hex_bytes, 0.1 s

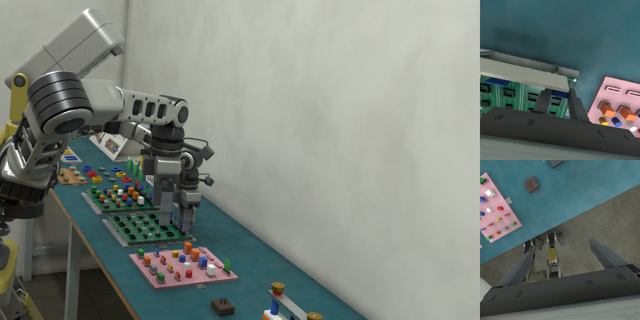R -118 412 1172, 0 100 0, 26 0 -97, 110. L -99 646 1721, -1 100 0, 48 0 -88, 31. Base. Camera 695, 3 24 97, 99 -12 0

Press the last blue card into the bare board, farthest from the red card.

800800800800800800000800800800800800800FE9800800800
